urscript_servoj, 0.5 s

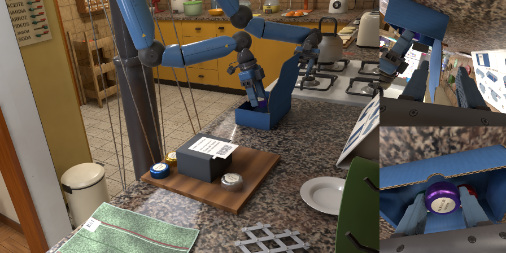R joints -39 5 93 -12 -84 40, 452 30 62, 31 -1 -95, 2 100 0, 53. L joints 25 27 51 62 -104 -103, 545 225 127, 6 -92 -39, 99 12 -12, 44. Torso joints 841. Base. Camera 921 -1085 542, -52 74 -43, 83 55 -8
servoj([-0.6837, 0.0960, 1.6147, -0.2012, -1.4719, 0.7040]) # right
rq_move(112) # right
servoj([0.4438, 0.4641, 0.8961, 1.0868, -1.8211, -1.7952]) # left
rq_move(135) # left
set_torso([0.841])
set_base([0.000, 0.000, 0.0000])

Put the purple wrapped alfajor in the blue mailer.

servoj([-0.6836, 0.0990, 1.4921, -0.2050, -1.3544, 0.7288]) # right
rq_move(72) # right
set_base([0.000, 0.000, 0.0002])
